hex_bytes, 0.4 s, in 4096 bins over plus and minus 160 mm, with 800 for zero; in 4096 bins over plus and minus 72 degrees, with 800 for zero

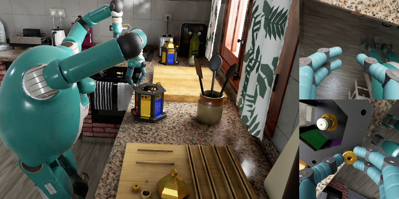R -56 414 1158, 0 100 1, -83 0 -56, 13, tips 0 -16 144, 12 15 146, -12 13 145. L -181 299 1442, 0 100 0, 13 0 -99, 24, tips 0 21 146, 12 -20 146, -12 -20 147. Base. Camera 580, 1 40 92, 100 -3 0

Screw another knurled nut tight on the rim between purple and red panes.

7FD7F880180A802BA9FF9800800800800800800800800800800800800800800800CFE800800800800800800800800800800800800
